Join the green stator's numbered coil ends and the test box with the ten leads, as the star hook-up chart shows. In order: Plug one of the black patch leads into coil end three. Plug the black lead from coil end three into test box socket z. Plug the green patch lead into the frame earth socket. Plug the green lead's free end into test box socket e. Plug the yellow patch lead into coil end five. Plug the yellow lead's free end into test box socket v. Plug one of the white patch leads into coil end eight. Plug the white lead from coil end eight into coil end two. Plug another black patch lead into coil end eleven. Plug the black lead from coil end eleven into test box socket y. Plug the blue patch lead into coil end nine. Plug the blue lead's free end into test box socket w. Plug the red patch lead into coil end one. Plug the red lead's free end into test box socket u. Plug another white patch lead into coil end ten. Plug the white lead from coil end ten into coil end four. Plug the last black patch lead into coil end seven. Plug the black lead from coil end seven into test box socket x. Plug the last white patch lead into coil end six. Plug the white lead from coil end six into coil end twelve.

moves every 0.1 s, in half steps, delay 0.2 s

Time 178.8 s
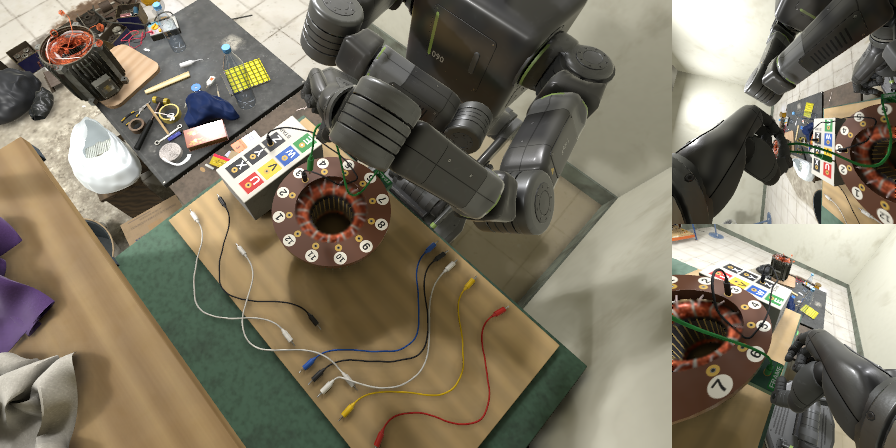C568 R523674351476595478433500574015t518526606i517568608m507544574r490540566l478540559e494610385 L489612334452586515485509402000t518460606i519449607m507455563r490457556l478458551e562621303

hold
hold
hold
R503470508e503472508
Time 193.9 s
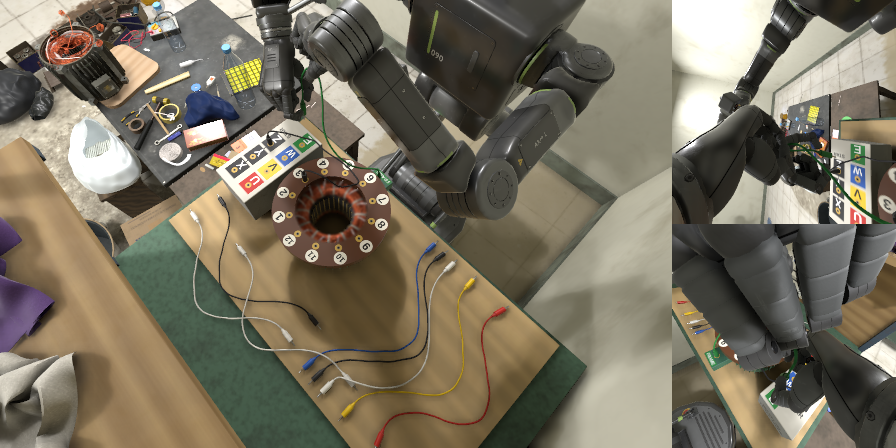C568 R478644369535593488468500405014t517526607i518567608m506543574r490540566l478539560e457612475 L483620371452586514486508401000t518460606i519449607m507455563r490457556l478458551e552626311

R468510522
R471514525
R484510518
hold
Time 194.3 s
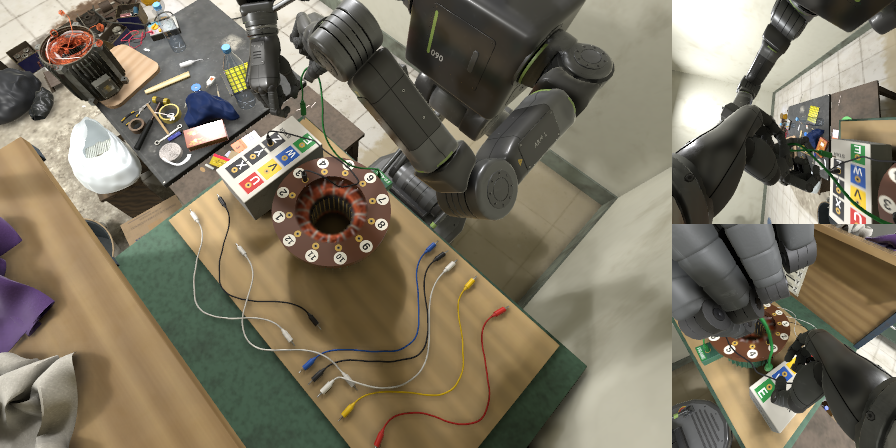C568 R470646374536593488468500405014t517526607i518567608m506543574r490540566l478539560e458616481 L482620372452586514486508401000t518460606i519449607m507455563r490457556l478458551e552626311

hold
hold
hold
R511494497486500506500
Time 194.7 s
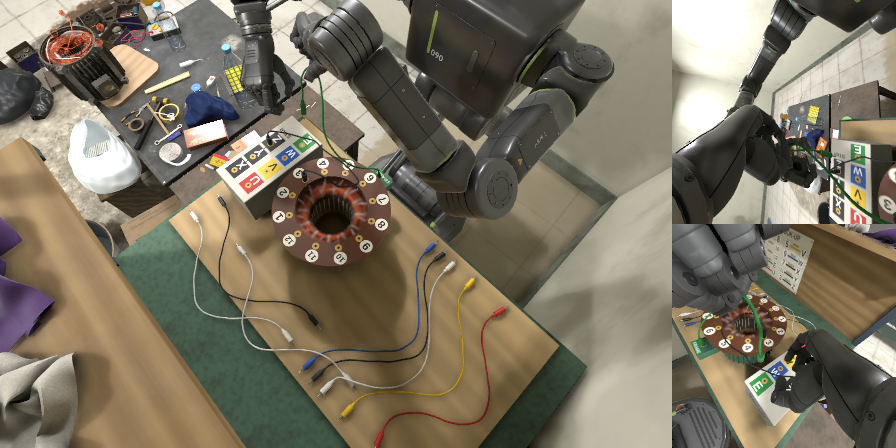C568 R468647375536593488468500405014t517526607i518567608m506543574r490540566l478539560e458616482 L483620372452586514486508401000t518460606i519449607m507455563r490457556l478458551e552626311

R522490493472500510500
R530488491464500513500
R533486488465500511500t500501500
R538490488476498508500i500499500
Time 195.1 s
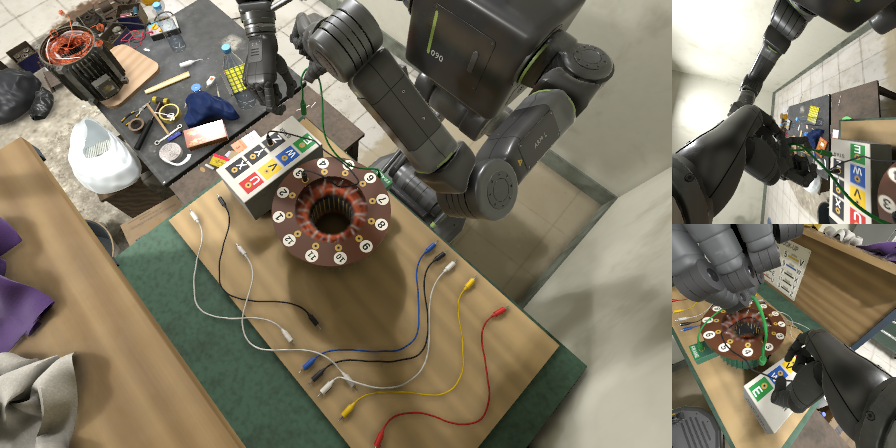C568 R470647374532592479468490406014t517526607i518567608m506543574r490540566l478539560e459618485 L482620371452586514486508401000t518460606i519449607m507455563r490457556l478458551e552626311

R538492488487498502500
R527496492
hold
hold
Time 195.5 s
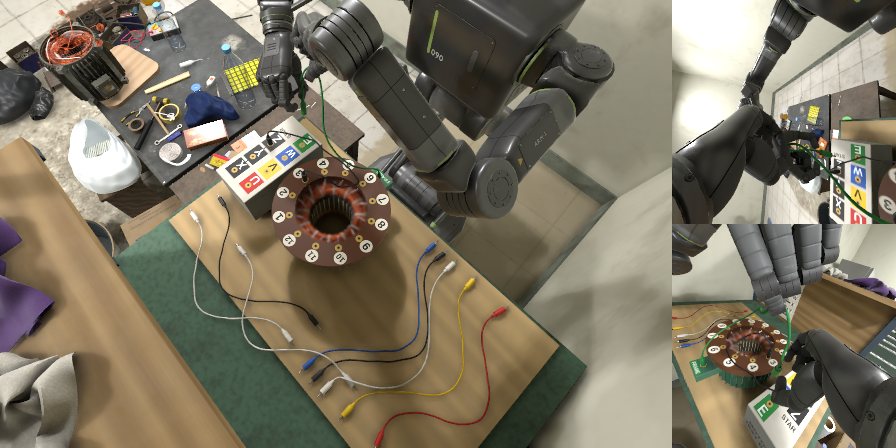C568 R477645371528589463470472409013t518527607i518567608m506543574r490540566l478539560e460620488 L483620372452586514485508401000t518460606i519449607m507455563r490457556l478458551e552626311

hold
hold
hold
R504498497t500501499i500499499
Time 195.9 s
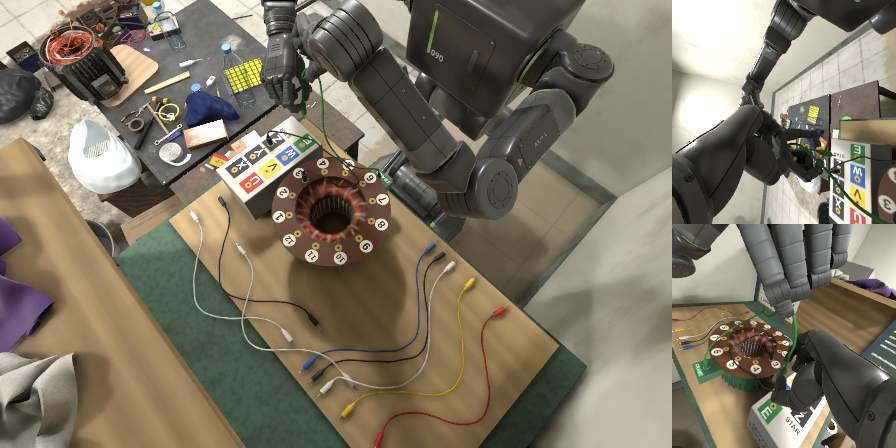C568 R477645371528589463470472409013t518527607i518567608m506543574r490540566l478539560e460620488 L482620371452586514486508401000t518460606i519449607m507455563r490457556l478458551e552626311

Rt500505498i500495498m500500498r500500498l501500498
Rt500504500i500495500m500501500r500500501l501500500
Rt500503501i500496501r500500501
R504498500t500502501i500497501m500500501
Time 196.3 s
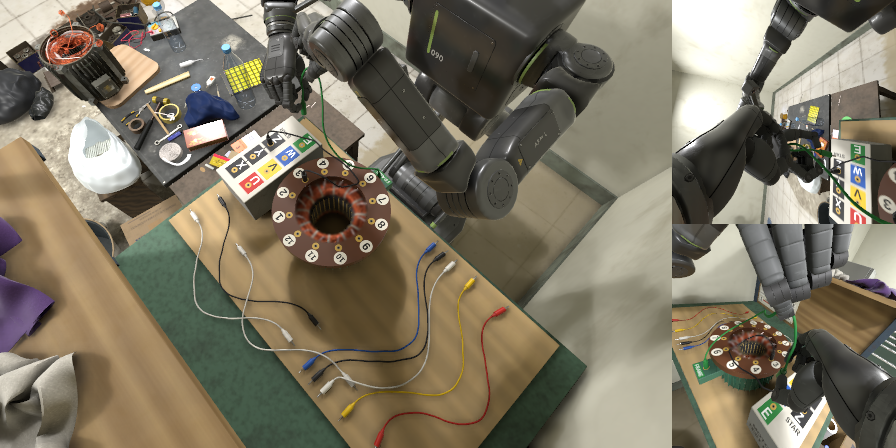C568 R477645371528589463470472409009t518530605i518564606m506543573r490540565l479539559e460620488 L483620372452586514486508401000t518460606i519449607m507455563r490457556l478458551e552626311

Ri501496500
Rt500502500i501495500
Rt500503500i500495500
Rt500503500i500495500
